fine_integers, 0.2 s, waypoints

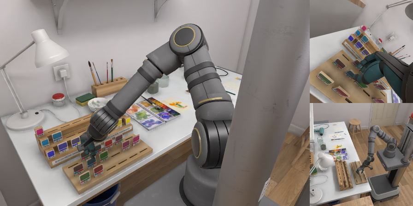R 462 127 86, 0 0 -100, 100 -1 0, 20, tips 13 23 104, 18 56 106, 3 56 105. Base. Camera -129 366 634, 64 -59 -49, -67 -75 2
46221,12729,8635,-22288,-22121,-50,2018,1284,2311,10428,1799,5585,10555,344,5592,10498,0,0,0

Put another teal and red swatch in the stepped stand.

46117,12647,8565,-22276,-22106,10,2022,1297,2358,10432,1796,5590,10553,346,5597,10495,18,4,-6
